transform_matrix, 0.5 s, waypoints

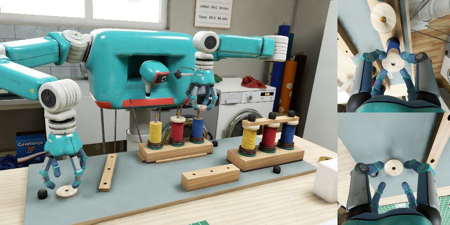R 469 -341 59, -1 0 -100, 87 50 -1, 60, tips 0 -37 123, 37 0 123, 0 37 123, -37 0 123. L 333 111 184, -1 1 -100, -84 -54 0, 43, tips 0 27 123, 28 0 123, 0 -29 123, -28 0 123. Base. Camera 1123 -358 422, -88 39 -28, 39 92 5
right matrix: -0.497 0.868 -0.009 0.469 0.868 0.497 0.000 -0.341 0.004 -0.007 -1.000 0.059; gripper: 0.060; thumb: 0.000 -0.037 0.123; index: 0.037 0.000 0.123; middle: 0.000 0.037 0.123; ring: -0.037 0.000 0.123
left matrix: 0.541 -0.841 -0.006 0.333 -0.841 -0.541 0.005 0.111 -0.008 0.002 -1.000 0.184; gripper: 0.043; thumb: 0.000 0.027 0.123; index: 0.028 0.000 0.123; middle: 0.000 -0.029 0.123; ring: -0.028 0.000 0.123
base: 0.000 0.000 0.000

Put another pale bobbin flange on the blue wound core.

right index: 0.038 0.000 0.123
left matrix: 0.541 -0.841 -0.006 0.332 -0.841 -0.541 0.005 0.109 -0.007 0.002 -1.000 0.182; gripper: 0.029; thumb: 0.000 0.006 0.113; index: -0.002 0.002 0.108; middle: 0.000 -0.001 0.109; ring: 0.002 0.002 0.108
